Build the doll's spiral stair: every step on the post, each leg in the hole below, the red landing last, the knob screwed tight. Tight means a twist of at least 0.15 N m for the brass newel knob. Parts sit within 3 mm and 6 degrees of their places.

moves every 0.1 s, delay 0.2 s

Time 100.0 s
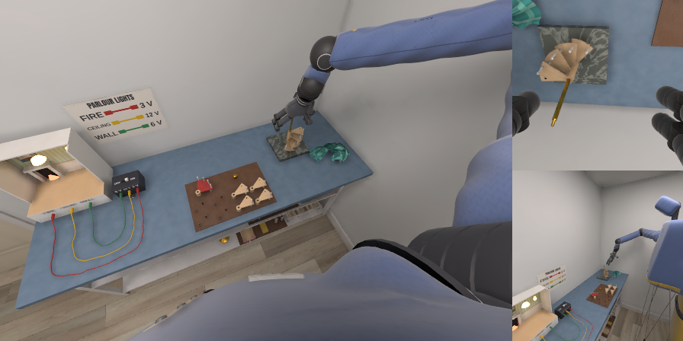C554 R542650426492592539405505469118t500429676i515569678m485570678e644531360 E486554

B447490530
B457492524
B468494518
B480497511
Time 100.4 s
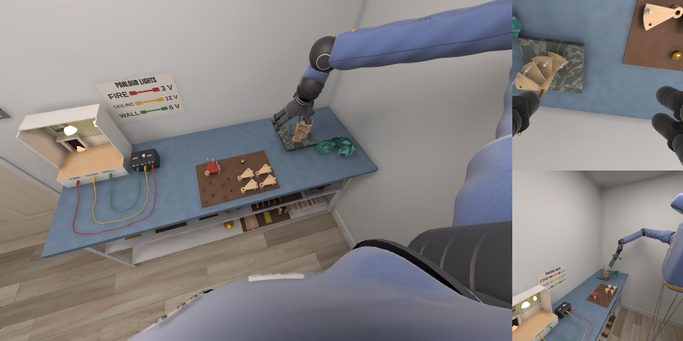C554 R542649427492591540405505469118t500429676i515569678m485570678e643531361 E486554

hold
hold
hold
hold
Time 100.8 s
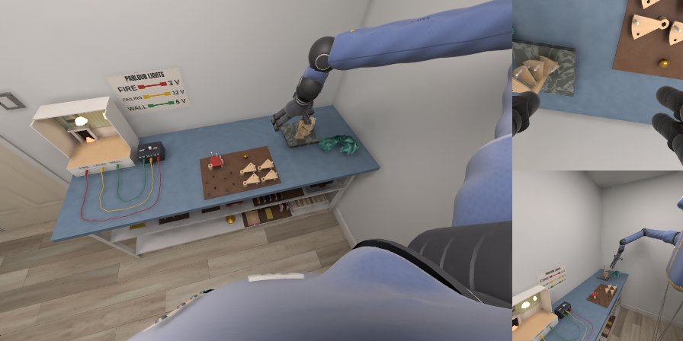C554 R542650427492592539405505469118t500429676i515569678m485570678e642531361 E486554

hold
hold
hold
hold
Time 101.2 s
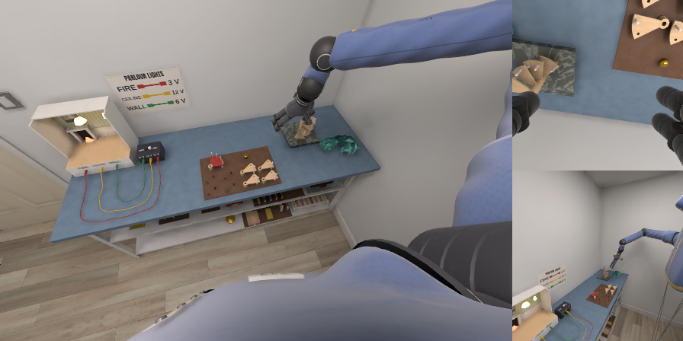C554 R542650426492592540405505469118t500429676i515569678m485570678e643531359 E486554

R497500498500501500500t500502500i500499500m500498500
R490504493501505500500t500512500i500490500m500490500
R480510486501510501500t500513500i500487500m500487500
R468519478501516501500i500487500m500487500
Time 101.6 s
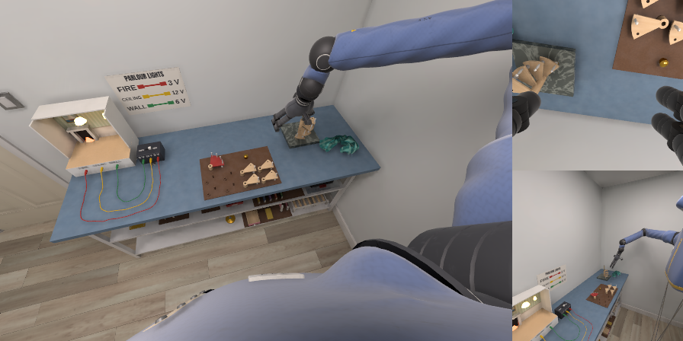C554 R541650425493591540404505472111t500433677i515566678m485566678e642531361 E486554

R461526473502521501500i500488500m500487500e445508537
R458531472503522501500t500503500i500488500m500487500e431510541
R459531473503522500500t500505500i500489500m500489500e427514538
R461533473502522500500t500507500i500495500m500495500e425523534
